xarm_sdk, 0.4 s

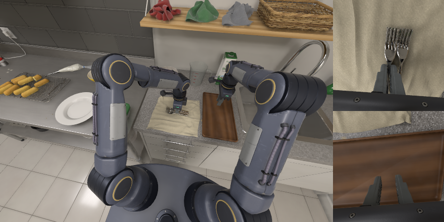R 571 -200 84, 0 0 -100, 100 0 0, 25. L 492 37 34, 0 0 -100, 100 1 0, 5. Base. Head 11 54. Camera 46 14 634, 58 12 -81, 20 -98 0
right.set_servo_cartesian([571.0, -200.1, 84.1, -179.8, 0.2, 90.2])
right.set_gripper_position(189)
left.set_servo_cartesian([491.5, 36.5, 34.5, -179.8, -0.1, 90.7])
left.set_gripper_position(38)
base.move(0.0, 0.0, 0.0)
head.move(11.4, 53.7)

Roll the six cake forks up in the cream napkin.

right.set_servo_cartesian([571.0, -199.9, 84.1, -179.8, 0.2, 90.2])
left.set_servo_cartesian([491.3, 36.5, 32.4, -180.2, -0.2, 90.2])
left.set_gripper_position(22)
base.move(0.0, 0.2, 0.0)
